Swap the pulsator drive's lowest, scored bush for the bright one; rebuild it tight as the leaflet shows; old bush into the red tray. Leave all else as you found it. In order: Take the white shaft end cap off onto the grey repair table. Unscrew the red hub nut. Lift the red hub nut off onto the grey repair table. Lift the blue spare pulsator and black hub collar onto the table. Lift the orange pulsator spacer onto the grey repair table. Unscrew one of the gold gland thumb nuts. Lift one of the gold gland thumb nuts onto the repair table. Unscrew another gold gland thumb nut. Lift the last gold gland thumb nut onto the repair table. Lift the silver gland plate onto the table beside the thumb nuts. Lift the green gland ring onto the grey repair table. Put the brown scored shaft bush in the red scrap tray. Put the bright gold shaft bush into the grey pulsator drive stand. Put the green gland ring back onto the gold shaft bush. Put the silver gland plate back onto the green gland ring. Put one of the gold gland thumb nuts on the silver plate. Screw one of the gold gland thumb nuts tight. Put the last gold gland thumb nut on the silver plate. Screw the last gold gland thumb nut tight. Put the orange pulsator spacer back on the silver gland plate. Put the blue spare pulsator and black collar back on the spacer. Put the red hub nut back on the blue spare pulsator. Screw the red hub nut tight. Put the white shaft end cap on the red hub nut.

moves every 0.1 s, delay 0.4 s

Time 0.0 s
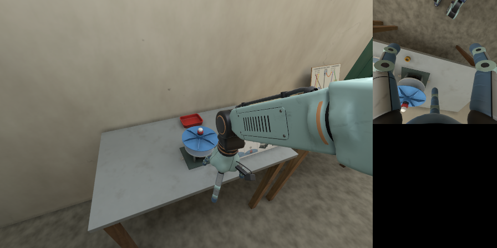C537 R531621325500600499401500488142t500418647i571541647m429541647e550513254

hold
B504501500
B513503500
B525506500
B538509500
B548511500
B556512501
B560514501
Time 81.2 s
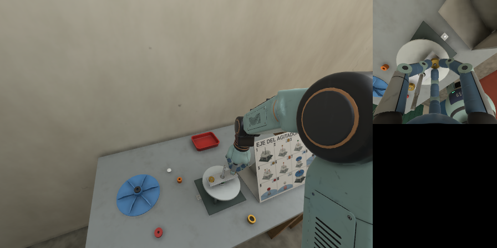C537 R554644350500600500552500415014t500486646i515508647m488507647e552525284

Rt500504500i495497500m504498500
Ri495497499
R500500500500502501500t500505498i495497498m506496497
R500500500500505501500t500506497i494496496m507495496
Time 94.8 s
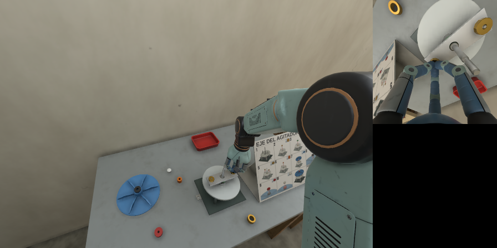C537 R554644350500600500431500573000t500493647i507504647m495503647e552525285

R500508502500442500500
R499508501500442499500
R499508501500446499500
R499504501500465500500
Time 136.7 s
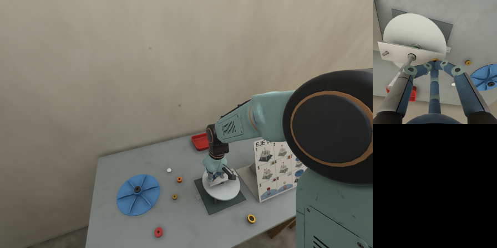C537 R528644341500600500401500485000t500493647i506503647m494503647e543522279

R498507501500443499500
R499503501500463500500
R499499500
R499498500
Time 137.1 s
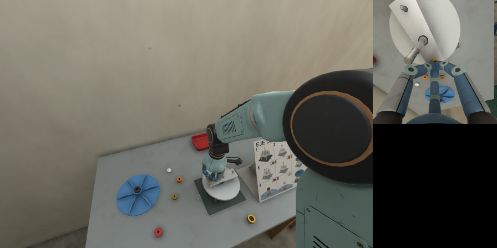C537 R528644341500600500450500413000t500493647i506504647m494503647e543522280

hold
Rm509495495
hold
R500500500500504500500
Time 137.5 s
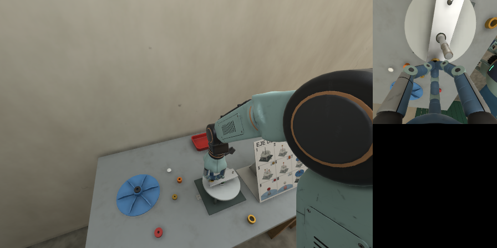C537 R528644341500600500502500400000t500493647i506504647m494503647e544522279

R500500500500524500500
R500500500500547500500
R500500500500558501500t500505498i495497497m506497497
R500501500500560501500
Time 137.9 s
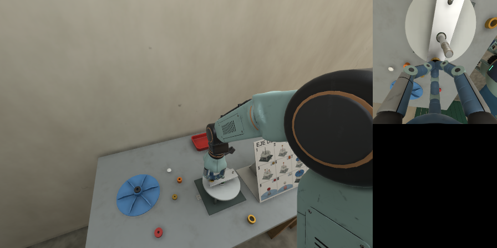C537 R528643341500600500502500400000t500493647i506504647m494503647e544522278

R500501500500561500500
R500500500500560500500i495497497m506497497
R500500500500559501500
R500500500500560501500
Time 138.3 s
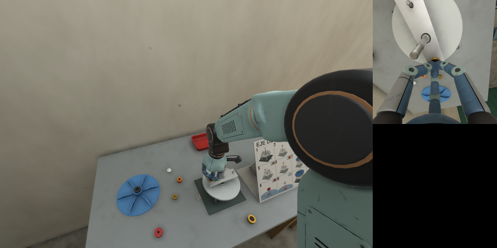C537 R528643341500600500438500421000t500493647i506504647m494504647e544522278

R500500500500559500500t500504498
R500500500500560500500
R500500500500560501500
R500500500500560501500
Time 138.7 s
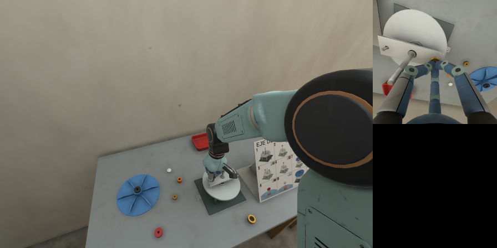C537 R528643341500600500400500500000t500493647i507504647m494504647e544522278

R500500500500559500500
R500500500500560500500m505497497
R500500500500560501500
R500500500500560501500
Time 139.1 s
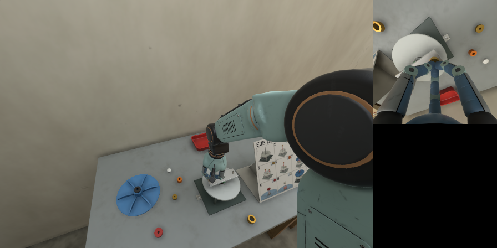C537 R528643341500600500438500578000t500493647i507504647m494504647e544522278

R500501500500560500500m505498497
R500501500501560500500
R500500500501559501500
R500499500500560501500
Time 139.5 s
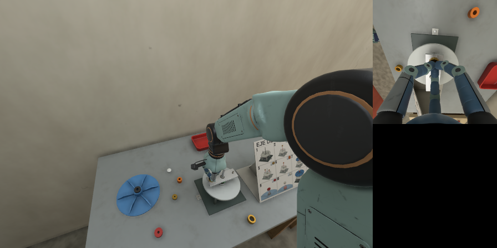C537 R528643341500600500522500598000t500493647i506504647m493504647e544522278

R500500500500560501500
R500500500500560500500
R500500500500560500500
R500500500500561500500
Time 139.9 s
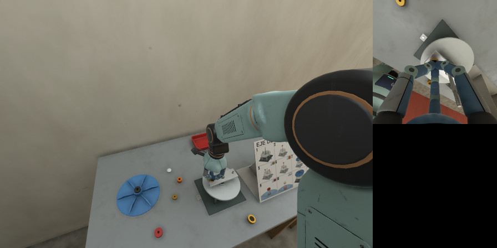C537 R528643341500600500590500543000t500493647i506504647m493504647e544522278

R500500500500561501500
R500501500500552501500
R500505500500510500500
R500509500500466499500
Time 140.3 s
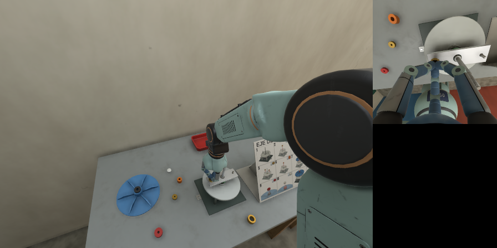C537 R528643341500600500590500457000t500493647i506504647m493504647e544522279

R500508499500444499500t500505497i494496496m507496496
R501508500500439499500t500506497i493495496m509495496
R501508500500439499500
R501507500499439499500
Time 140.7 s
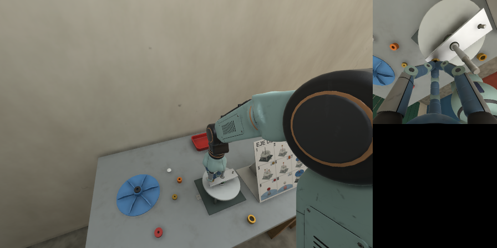C537 R528644341500600500566500425000t500493647i506505647m493504647e544522279

R501507500499438499500
R501508501500438499500t500507497
R501508501500439499500
R501508501500439499500m509496496
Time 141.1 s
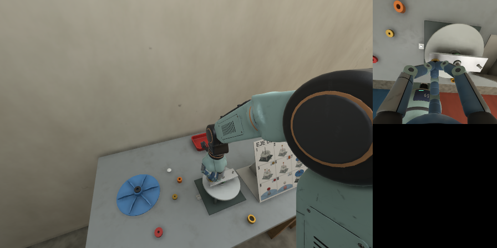C537 R528644341500600501600500503000t500493647i506504646m493503647e544522279

R501508502500439499500i492495496
R501508502500438499500
R501508502500438499500
R501508502500438499500
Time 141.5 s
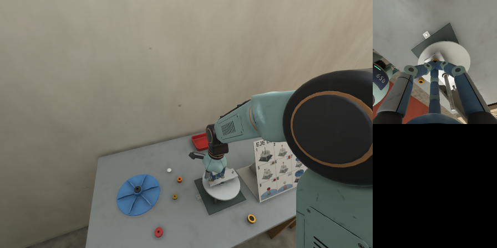C537 R527644341500600500560500580000t500493647i506504647m493503647e543522279

R501508503500439499500
R500508503500439499500
R500508503500439499500
R500508503500439500500
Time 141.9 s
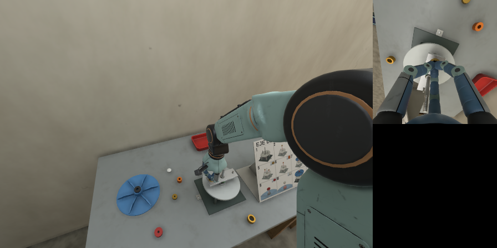C537 R528644341500600500474500596000t500493647i506504647m493503647e543522279

R499508503500439500500
R499508503500439499500
R499508502500439499500
R499508502500438500500
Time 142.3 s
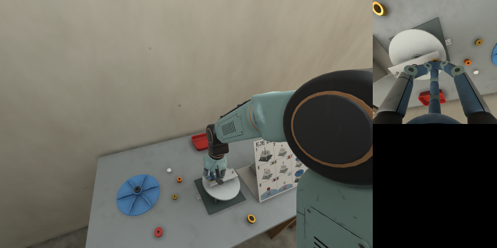C537 R528644341500600500408500540000t500493647i506503647m494503647e543522279

R499508502500439500500
R498508502500439500500
R498508501500439500500
R499507501500443500500
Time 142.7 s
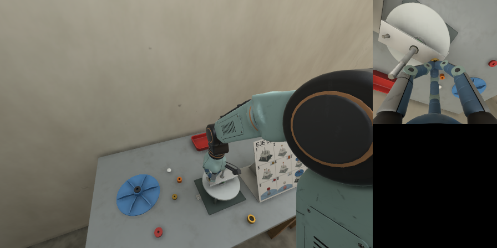C537 R528644341500600500412500453000t500493647i506503647m494503647e543522279

R499503501500464500500
R499499500
R499498500500497500500
Rm509495495
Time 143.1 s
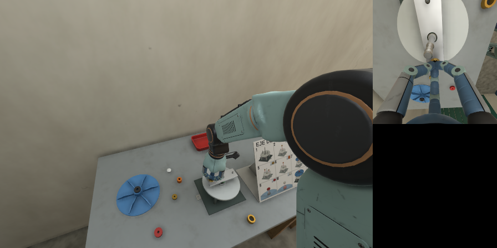C537 R528644341500600500482500402000t500493647i506504647m494503647e543522279

hold
hold
R500500500500525500500
R501500500500550500500
